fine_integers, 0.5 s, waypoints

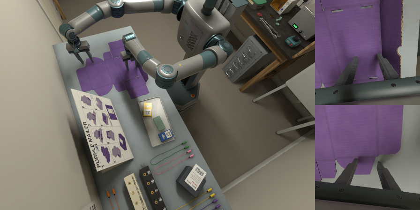R 797 -274 27, -9 4 -100, 94 -33 -9, 60. L 534 -85 23, -1 0 -100, -100 9 1, 60. Base. Camera 815 545 960, -28 -27 -92, -85 52 11
79722,-27356,2737,-24983,-17698,769,5988,53369,-8482,2319,21157,-23162,-41,5954,0,0,0

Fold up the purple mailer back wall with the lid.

79870,-27477,2278,-25017,-17698,798,5988,53357,-8512,1557,21154,-23175,17,5954,2,4,1
